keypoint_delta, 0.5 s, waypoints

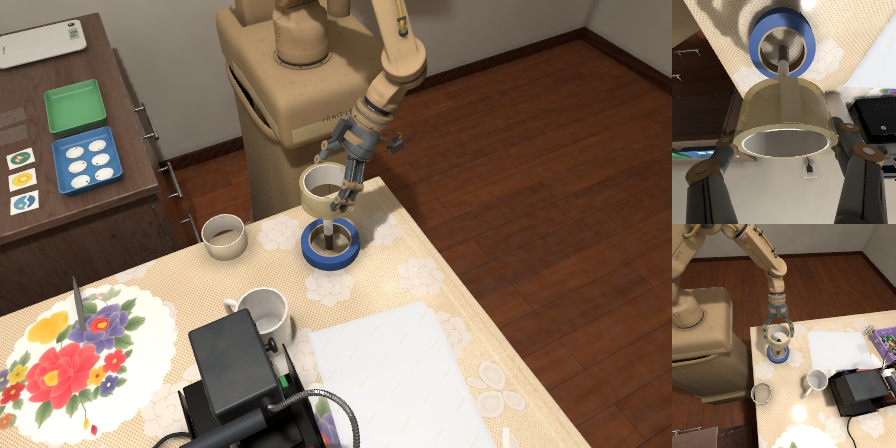R -25 564 550, -50 84 -21, 40 0 -92, 85, tips 0 -49 123, 10 50 124, -10 49 124. Camera 738, -2 77 63, 100 2 0

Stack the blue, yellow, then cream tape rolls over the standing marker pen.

R500592500507501487496501514t500538495i500469499m500470498
